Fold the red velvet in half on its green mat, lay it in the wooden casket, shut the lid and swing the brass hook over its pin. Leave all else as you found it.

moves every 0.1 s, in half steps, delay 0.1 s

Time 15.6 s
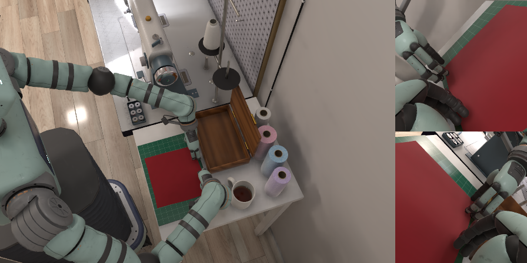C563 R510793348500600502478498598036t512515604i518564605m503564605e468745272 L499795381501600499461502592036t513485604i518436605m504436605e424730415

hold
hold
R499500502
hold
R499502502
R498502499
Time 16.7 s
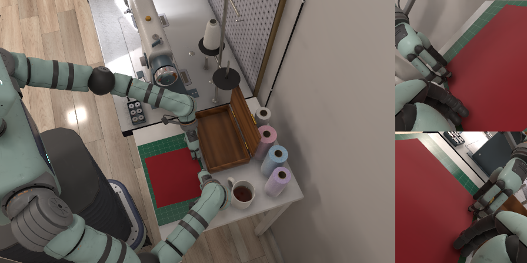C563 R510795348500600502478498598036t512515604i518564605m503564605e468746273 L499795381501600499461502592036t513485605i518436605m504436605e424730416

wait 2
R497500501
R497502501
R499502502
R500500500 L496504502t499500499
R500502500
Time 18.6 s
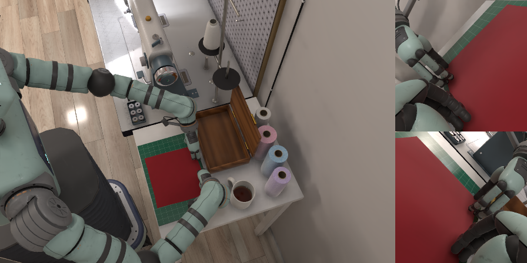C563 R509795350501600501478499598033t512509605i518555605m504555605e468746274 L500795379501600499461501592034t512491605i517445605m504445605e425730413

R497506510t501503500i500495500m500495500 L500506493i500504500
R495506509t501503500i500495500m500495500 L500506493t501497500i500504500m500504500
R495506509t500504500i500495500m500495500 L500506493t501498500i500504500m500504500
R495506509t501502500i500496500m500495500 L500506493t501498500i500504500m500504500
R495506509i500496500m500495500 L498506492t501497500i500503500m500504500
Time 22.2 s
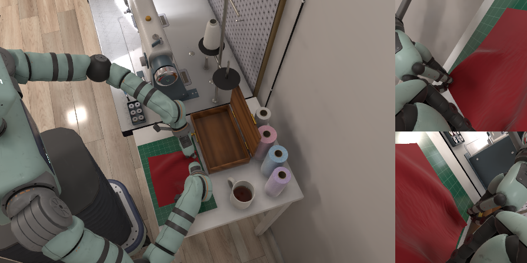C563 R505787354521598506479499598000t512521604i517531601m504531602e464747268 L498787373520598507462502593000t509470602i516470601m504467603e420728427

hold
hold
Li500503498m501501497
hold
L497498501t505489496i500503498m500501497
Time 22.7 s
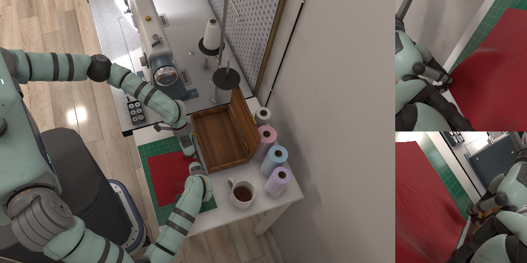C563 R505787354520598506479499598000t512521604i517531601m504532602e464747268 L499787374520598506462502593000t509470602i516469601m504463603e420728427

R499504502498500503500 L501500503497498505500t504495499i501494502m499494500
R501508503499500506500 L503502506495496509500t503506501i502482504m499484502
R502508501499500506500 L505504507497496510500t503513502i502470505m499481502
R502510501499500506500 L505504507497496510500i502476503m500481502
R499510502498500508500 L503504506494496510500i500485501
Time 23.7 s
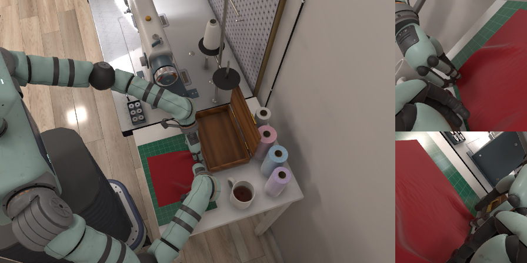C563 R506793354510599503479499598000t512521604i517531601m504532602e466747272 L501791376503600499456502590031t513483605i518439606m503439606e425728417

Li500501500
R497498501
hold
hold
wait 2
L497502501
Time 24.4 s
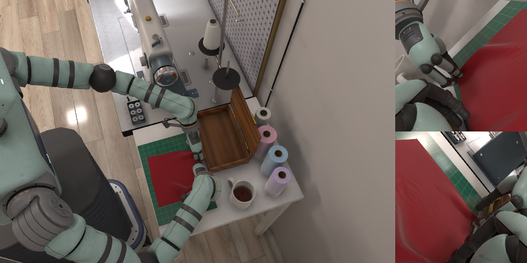C563 R506793354508600502479500598000t512521604i517531601m504532602e467747273 L502791377501600498455502590030t513482605i518440606m503439606e425728416

L497510501
L496514500
L496512500
L496506502
L496502500
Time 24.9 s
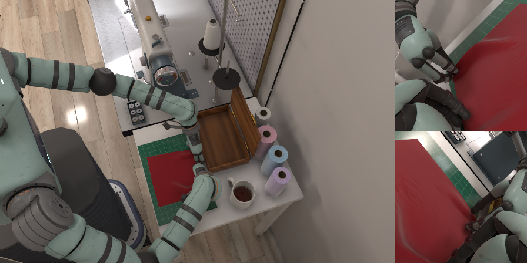C563 R506793354508600502479500598000t512521604i517531601m504532602e467747273 L502795377501600498455502590030t513482605i518440606m503439606e425728413

L496500500
hold
Lt500499500
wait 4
L497498498t500495500i500505500m500504500
L499498495i500506500m500506500
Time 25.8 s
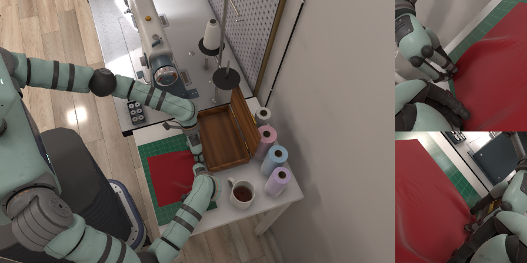C563 R506793354508600502479500598000t512521604i517531601m504532602e467747273 L502795376501600499455502590030t513483605i518441606m503440605e425728412

L497500494t500494500i500506500
L497500494t500498500i500507500m500506500
L498500492i500507499m500506499
L499500490t501497499i500507500m500506500
L499500490i500506500m500505500
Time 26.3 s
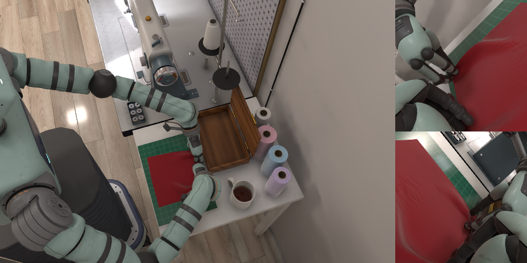C563 R506793354509600502479500598000t512521604i517531601m504532602e467747273 L502795375501600499455501589024t512487605i518451605m503449605e426728410

L498500492i500505500m500505500
L498500492i500506500m500505500
L498500492i500506499m500505500
L498500492i500505499m500505500e508490486
L498500492i500504499m500505500
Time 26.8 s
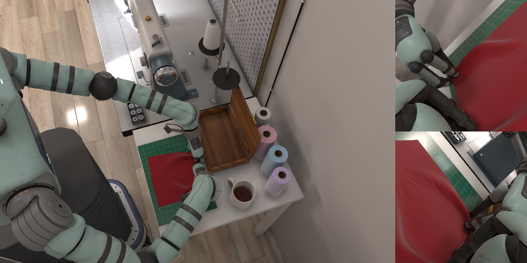C563 R506793354509600502479500598000t512521604i517531601m504532602e467747273 L503795373501600499455501590017t511488605i518459605m503456605e427726408

Lm500505500
Lt501489499i499503499m501502499
Lt502479496i498508496m501504497
Lt503472492i498514493m501507496
Lt503472491i499513492m500507496
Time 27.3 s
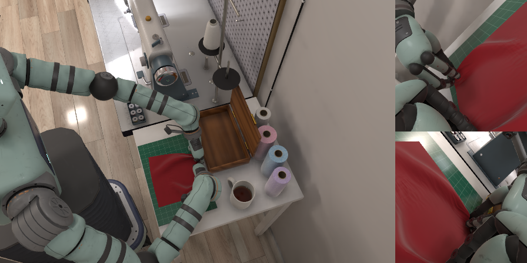C563 R506793354508600502479500598000t512521604i517531601m504532602e467747273 L503795372501600499456502590001t512477604i516465603m504462603e428726407

hold
Lt503476492
Li498512493m501504498
Lm501505498
R496492500502500497500 L496490500503502495500t502477491
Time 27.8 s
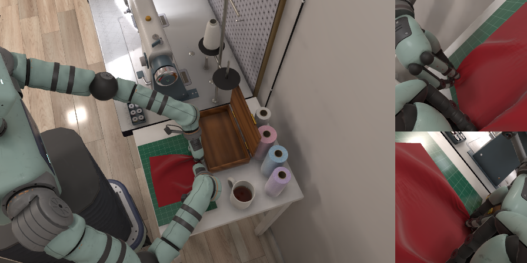C563 R506793354509600502479500598000t512521604i517531601m504532602e467747273 L503795372501600499456502590000t513475604i518464603m503464603e428726407

R494480499503500490500 L489476498506506485500
R490470497504500486500 L480464498509508477500t502476491m500504498
R488468497505500484500 L479460497510508476500
R489474498504500489500 L481468496508508482500
R494486499 L490482497503504490500
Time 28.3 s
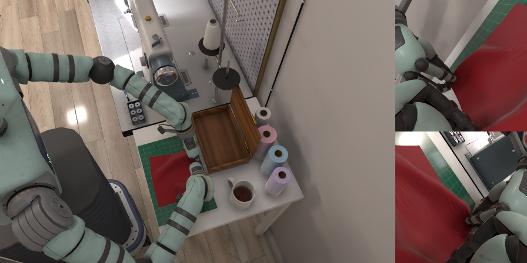C563 R505787354519598506479499598000t512521604i517531601m504532602e465747268 L500787372519598506462501592000t512472604i518463604m504467602e424725425

R500494500501500498500
hold
R497498501
hold
hold
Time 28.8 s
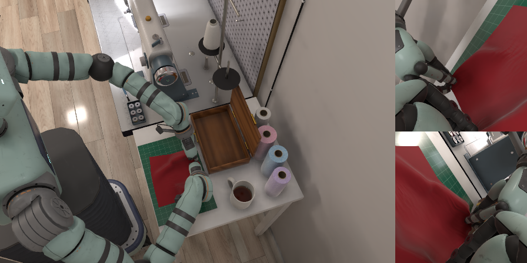C563 R505787354520598506479498598000t512521604i517531601m504532602e464747268 L501787372520598506462502592000t512472604i518463604m504467602e423725425

hold
Rt502519494i499494496
Rt502515496i499496498m500500501
Rt502513497i499497499m500501501
Rt502511498i500498499m500501501
Rt502509498i499498499m500501500
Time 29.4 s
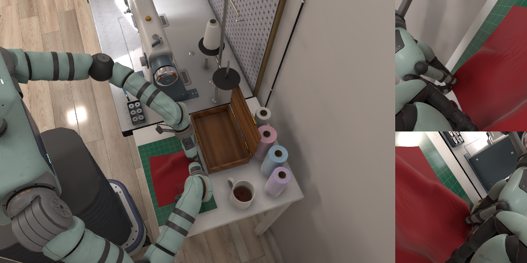C563 R505787354520598506479498598000t512522604i517532601m504533603e464747268 L501787371520598506462502592000t512472604i518463604m504467602e423725425

Rt502508498
Ri501498499
Rt501507498i501498499
R489492498502500492500 L488490497503500490500
R475484492506500478500t502506498i499500500 L473482494509500477500e489482542
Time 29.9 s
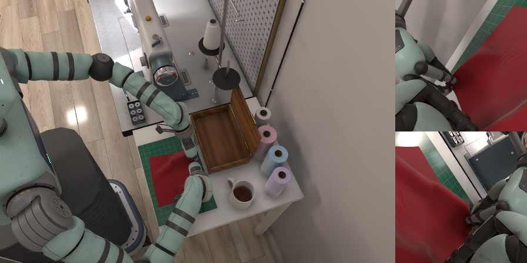C563 R504787354522597507478498598000t512522604i517532601m504534603e464747267 L500787371523597507462502592000t512472604i518463604m504467602e423724427

R466480487509500468500m500501500 L461480491510500471500
R461480487510500467500t502506499 L454482487509502468500
R459484488509500468500 L455484486509502468500
R460488489511500469500e433528475 L460488489509500468500
R463492488511500469500e427528478 L464492491510500467500
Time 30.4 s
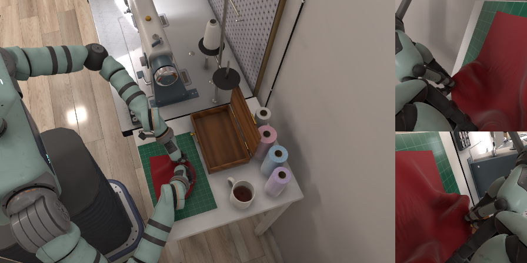C563 R495782350550585516478495597000t512523604i516534602m504535603e448753257 L490782368550585515463505593000t512472604i518463604m504468602e414729437

R463496488510500467500 L466496492510500467500
R461500487510500467500 L465500493510500467500
R461504487509500468500 L463504492512500468500
R461506487509500468500 L464508491512500468500
R464510486510500467500 L466510492510500467500
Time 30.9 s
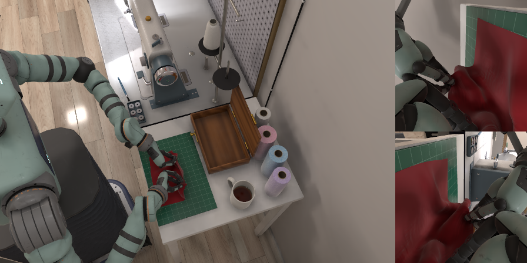C563 R486782347573564523476493597000t512523604i516534602m504535603e426758251 L481782366573564523465507594000t511471603i518463604m504467602e398747436

R464514486510500467500 L466514492510500467500
R461518484509500468500 L464518491510500467500
R461522484509500468500 L462522490510500467500e427550467
R463524483510500467500 L461524491510500467500e423546462
R465526484511500469500 L463524492510500467500e422542455
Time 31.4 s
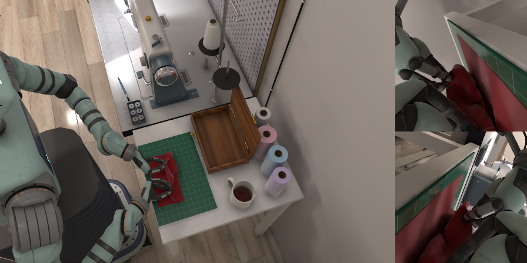C563 R477787342589536528473492596000t512523604i516534602m504535603e404757249 L472787364589536527468509594000t511470603i518463604m504467602e377762428

R469524486510500471500 L467524493510500471500e427536451
R478516490507500481500 L476516493508500479500
R491506495502500492500 L488506497
hold
hold
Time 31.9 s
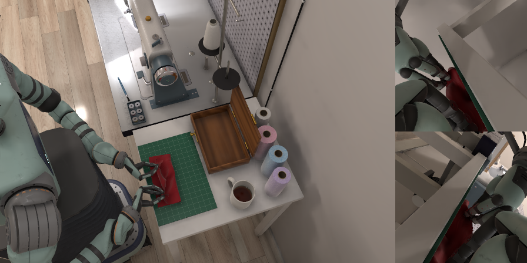C563 R472791340593521529472492596000t512523604i516534602m504535603e397757250 L467791362593521529469509595000t511469603i518463604m504467602e366767420

hold
L500496500
R497496501
L501496498
hold
hold
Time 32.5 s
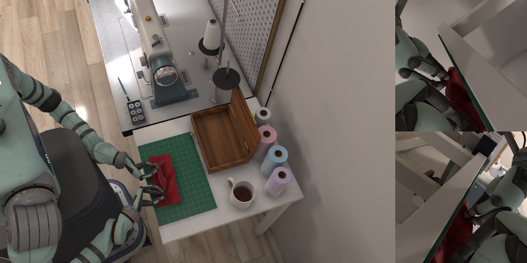C563 R472791340593521529472492596000t512523604i516534602m504535603e397757250 L468791362593521529469509595000t511469603i518463604m504467602e367767420

hold
R498496499 L497496501
R496496495500500504500t501504499i501501500m500503501 L494496503500500504500t503484494i498510494m500501499
R491496492498500508500t501500500i502512503m499513503 L489496503498500508500t502496498i500496500m500490502
R487496490495500513500t501496501i502523504m499522503 L485496503495500513500t502509501i500482502m499477503
R485496489493500519500t500495501i501526503m500518501 L480496502493500519500t502513502i500478502m499474504
